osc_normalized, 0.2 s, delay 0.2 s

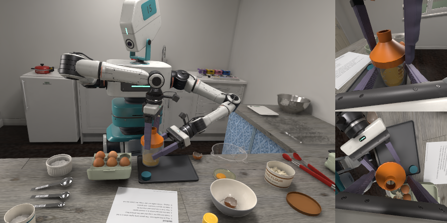R 397 6 117, -1 0 -100, 88 -48 -1, 112. L 396 4 61, 19 -92 -34, -98 -20 0, 80. Base. Camera 1180 -193 537, -89 30 -34, 28 96 8

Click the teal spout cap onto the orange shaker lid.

[0.002, 0.000, 0.016, 0.001, 0.003, 0.054, -0.74, 0.000, 0.000, 0.000, 0.000, 0.000, 0.000, -0.01, 0.000, 0.000, 0.000]
